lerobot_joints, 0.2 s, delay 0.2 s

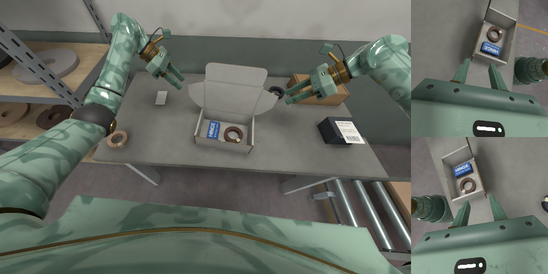R joints 68 52 -55 81 134 -94 -28, 548 -257 225, 8 64 -77, 98 -21 -7, 44. L joints 61 16 -18 65 117 -133 -15, 586 155 225, -4 -64 -77, -100 -1 6, 44. Torso joints 343. Base. Head 6 59. Camera 132 7 583, 51 5 -86, 10 -99 0
{"right_j1.pos": 67.5, "right_j2.pos": 51.6, "right_j3.pos": -54.6, "right_j4.pos": 80.5, "right_j5.pos": 133.5, "right_j6.pos": -93.7, "right_j7.pos": -27.6, "right_grip.pos": 40, "left_j1.pos": 61.1, "left_j2.pos": 16.1, "left_j3.pos": -17.9, "left_j4.pos": 64.8, "left_j5.pos": 117.1, "left_j6.pos": -133.2, "left_j7.pos": -14.8, "left_grip.pos": 40, "t1.pos": 342.7, "forward.pos": 0.0, "left.pos": 0.0, "turn_left.pos": 0.0, "pan.pos": 5.8, "tilt.pos": 59.0}

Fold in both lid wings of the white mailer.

{"right_j1.pos": 68.8, "right_j2.pos": 46.3, "right_j3.pos": -53.8, "right_j4.pos": 71.1, "right_j5.pos": 135.8, "right_j6.pos": -98.1, "right_j7.pos": -36.1, "right_grip.pos": 40, "left_j1.pos": 65.4, "left_j2.pos": 12.1, "left_j3.pos": -16.1, "left_j4.pos": 53.3, "left_j5.pos": 113.6, "left_j6.pos": -132.9, "left_j7.pos": -26.6, "left_grip.pos": 40, "t1.pos": 342.6, "forward.pos": -0.1, "left.pos": 0.0, "turn_left.pos": 0.0, "pan.pos": 6.0, "tilt.pos": 58.9}
